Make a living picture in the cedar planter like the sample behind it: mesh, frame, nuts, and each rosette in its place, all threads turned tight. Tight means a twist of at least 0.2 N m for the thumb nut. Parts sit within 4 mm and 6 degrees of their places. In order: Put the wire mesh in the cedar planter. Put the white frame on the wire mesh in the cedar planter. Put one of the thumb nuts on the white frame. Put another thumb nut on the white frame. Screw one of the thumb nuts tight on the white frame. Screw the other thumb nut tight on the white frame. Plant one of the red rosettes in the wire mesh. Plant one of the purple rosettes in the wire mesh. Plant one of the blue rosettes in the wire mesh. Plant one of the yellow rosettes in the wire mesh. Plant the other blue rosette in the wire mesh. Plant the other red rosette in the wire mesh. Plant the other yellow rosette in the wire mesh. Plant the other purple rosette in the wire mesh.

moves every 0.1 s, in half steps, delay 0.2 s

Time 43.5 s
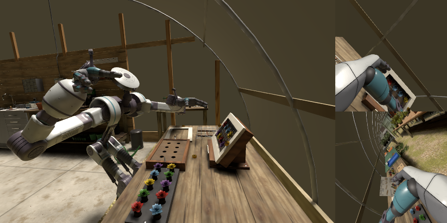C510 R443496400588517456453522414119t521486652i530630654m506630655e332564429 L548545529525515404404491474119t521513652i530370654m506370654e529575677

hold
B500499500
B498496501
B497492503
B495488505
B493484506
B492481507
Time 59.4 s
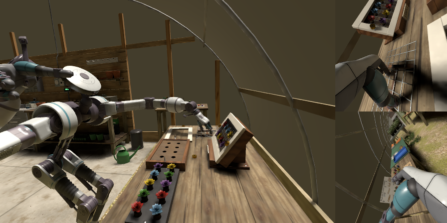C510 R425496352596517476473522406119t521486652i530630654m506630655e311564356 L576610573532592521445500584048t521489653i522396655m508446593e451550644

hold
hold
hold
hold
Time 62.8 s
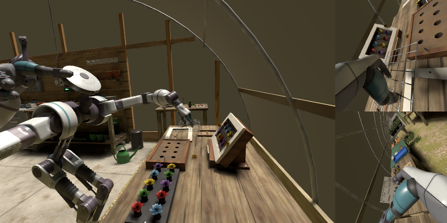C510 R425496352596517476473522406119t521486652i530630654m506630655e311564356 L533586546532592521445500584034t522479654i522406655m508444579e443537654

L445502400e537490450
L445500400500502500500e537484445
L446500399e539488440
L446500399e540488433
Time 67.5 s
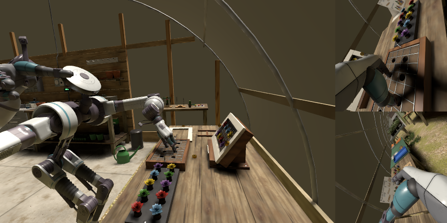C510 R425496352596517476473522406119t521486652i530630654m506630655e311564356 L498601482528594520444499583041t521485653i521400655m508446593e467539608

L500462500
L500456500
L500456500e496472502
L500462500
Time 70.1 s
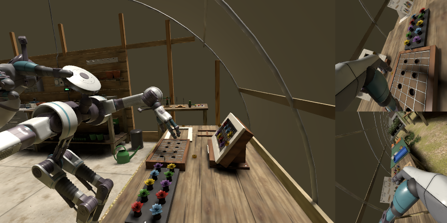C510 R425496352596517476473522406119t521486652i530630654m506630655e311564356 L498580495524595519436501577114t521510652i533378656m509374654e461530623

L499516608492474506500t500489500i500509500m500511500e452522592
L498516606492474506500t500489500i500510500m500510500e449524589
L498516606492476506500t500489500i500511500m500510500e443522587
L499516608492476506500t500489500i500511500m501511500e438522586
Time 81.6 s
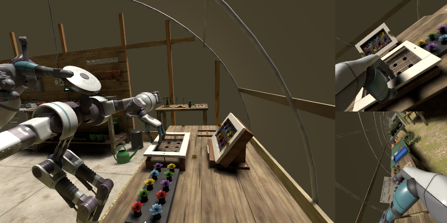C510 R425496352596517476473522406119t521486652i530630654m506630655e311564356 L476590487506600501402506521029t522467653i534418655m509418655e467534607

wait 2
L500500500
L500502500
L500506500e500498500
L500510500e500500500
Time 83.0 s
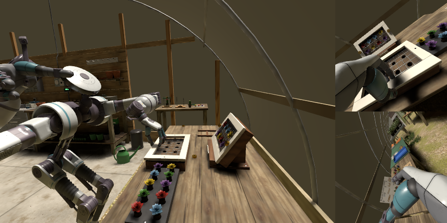C510 R425496352596517476473522406119t521486652i530630654m506630655e311564356 L477595487506600501402506521029t522468653i534419655m509419654e467536606

L500508500
L500508500
L500510500
L500508500
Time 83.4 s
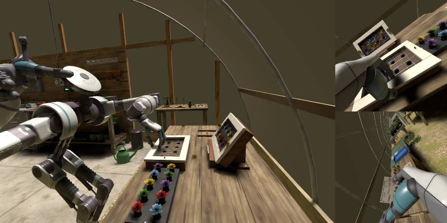C510 R425496352596517476473522406119t521486652i530630654m506630655e311564356 L477597487506600501402506521029t522468653i534419655m508419654e467538606

hold
L500498500
hold
hold
hold
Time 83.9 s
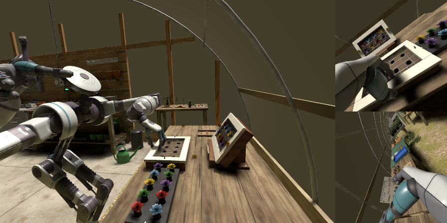C510 R425496352596517476473522406119t521486652i530630654m506630655e311564356 L477598487506600501402506521029t522468653i534419655m508419654e467538606

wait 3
Ri501500500
Ri502500500m502500500
Ri503500500m503500500
hold
hold
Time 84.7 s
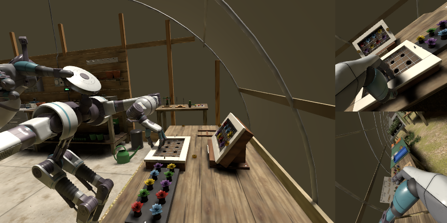C510 R425496352596517476473522406119t521486652i532629654m508630655e311564356 L477598487506600501402506521029t522468653i534419655m508419654e467538606

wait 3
L500500500500500500500t501485497i499508498m500508497
Lt500501500i500501500m500501500
Li500499500m500499500
hold
Lt500500499i500499500m500499500
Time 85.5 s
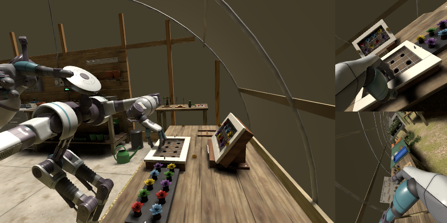C510 R425496352596517476473522406119t521486652i533629654m509630655e311564356 L477598487506600501402505521031t522470653i534418655m509418655e467538606

Li500499500
Lt500504500i500495500m500495500
Lt500506500i500493499m500493499
Li500494500m500494500
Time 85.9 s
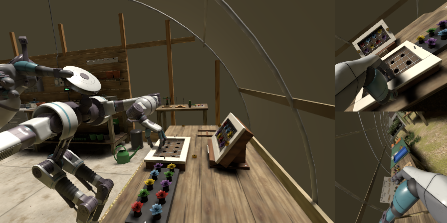C510 R425496352596517476473522406119t521486652i533629654m509630655e311564356 L477598487506600501402506521035t522471653i534415655m509415655e467538606

Lt500501500i500497500
R506508504497498499500t500503501i501494501m500497500 L498490501
R520522508494492501500t500506501i501490501m500493500 L499470503
R538544517487486502500t500509501i500489500m500490500 L505454515500502500500
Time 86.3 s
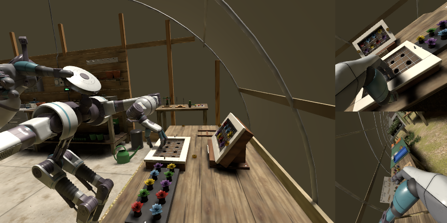C510 R426496352596517477473521406119t521487652i533628654m509630654e311564356 L476597487506600501402506521045t522475653i534409655m509409655e467538606

R555564524480480501500t500510501i500490500m500489500 L514448536500504500500
R568576533476474501500t500510500i500490500m500489500 L524458564501506502500t500499501i500501500m500501500e473480574
R572578535473472500500t500511500i500490500m500489500 L534474588501508502500t500495500i499503500m500503499e461488603
R571578538471470501500t500510500i500489500m500489500 L539484603499508503500t500498500i500501500m500501500e450502618
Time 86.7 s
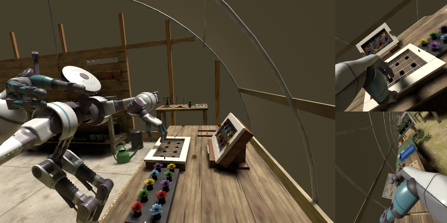C510 R437508357598516488486508401095t522499654i534613655m509616654e310576358 L479587494506600501403506523044t522474653i534410655m509410655e464534616

R570578541471470501500t500510500i500489500m500489500 L539488608498508501500t499500500e442510619
R569576543471470501500t500511500i500489500m500490500 L538488606500508500500t500502500e438512612
R568576546471468501500t500510500i500489500m500490500 L538488604501510502500
R569576548471468501500t500509500i500494500m500489500e487516509 L538488604501510502500e431514598
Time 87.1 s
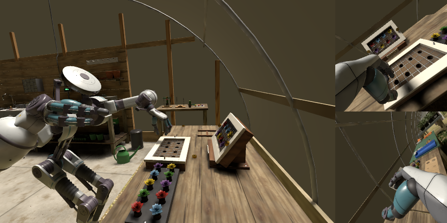C510 R452525366598517506508487401068t522512654i534599655m509602655e308588362 L487585517506600501405505529041t521473653i534411655m509411655e452535640

R569572552471470501500t500509500i500495500m500490500 L538490606499508503500e427514591
R566568558472470503500t500509500i500496500m500495500 L540492605498508501500e425510586
R566566563471470504500t500503500m501497500 L540494605500508500500
R566562567470468502500t500503500 L538494606501508502500
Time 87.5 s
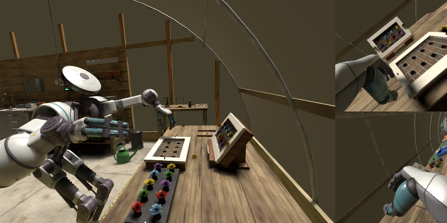C510 R466540378595522523530468410047t522523654i534591655m509591655e307588362 L496582539504600500407504536042t522474653i534411655m509411655e437538660

R564558573470468502500t500504499i500497499m500496499 L538498606501508502500
R557550572471470504500t500501500i500499500m500499500 L538500600500508500500
R546540568475474504500t500501500i500501500 L534500588500508500500e447508541
R541534567478476505500e543488492 L530502581500508500500e454504533
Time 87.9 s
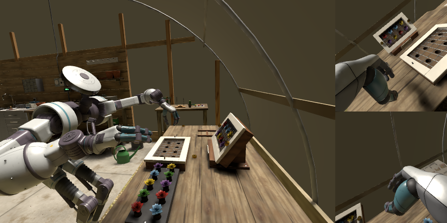C510 R479553394587531538549450428040t522527653i534588654m509588654e313582359 L504582561504600500409503542042t522474653i534411655m509411655e423542673

R540530569476476506500i500501500m500501500e553510498 L530504581500508500500e456506529
R540528578475474504500e559520501 L533506586501506502500
R538524588473474505500e564518503 L536508592499506503500
R536518596471472506500e572510504 L537508598498508501500
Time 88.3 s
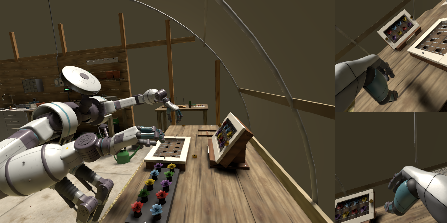C510 R487560410579541546561441448042t522527653i534589654m509589654e324583359 L510583579503600500412502547042t522474653i534411655m509411655e413543680

R533512604471472506500e576504504 L536512601500508500500
R529506609472472507500e582508507 L537514603500508500500
R525500611471470508500e590514514 L539516603501510502500
R520496613471468508500e594508517 L540516605501510502500
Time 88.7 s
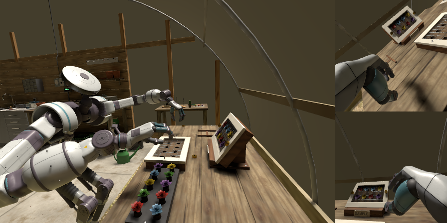C510 R493564431567554551572435473042t522527653i534589654m509589654e340586360 L518585600502600500415502553042t522474653i534411655m509411655e406545684

R520490613471468508500e600500521 L539516603500508500500
R519486612469466509500e610496527 L538516606500508500500
R521486606469464509500 L538520600500508500500
R522490596470464511500 L534532588501508502500
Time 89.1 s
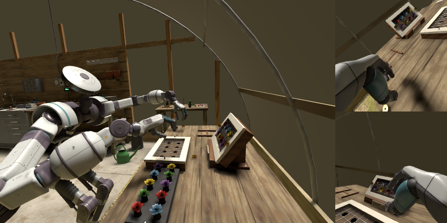C510 R497564455552569551578437505042t522527653i534589654m509589654e362587365 L526588623501600499419501558042t522474653i534411655m509411655e404546685

R528494580468464512500 L526544568503506501500
R530500563470464511500 L516556545502504499500
R534506548470464511500 L510554524
R539514536469462509500 L505546509
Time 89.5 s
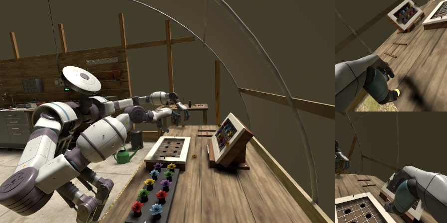C510 R502563472533583545577449539042t522527653i534589654m509589654e385581372 L532597638500600500422500562042t522474653i534411655m509411655e405548685

R544522525471462508500 L501530502
R550530515471464508500 L500514500
R555536506471464508500
R559542497471462508500
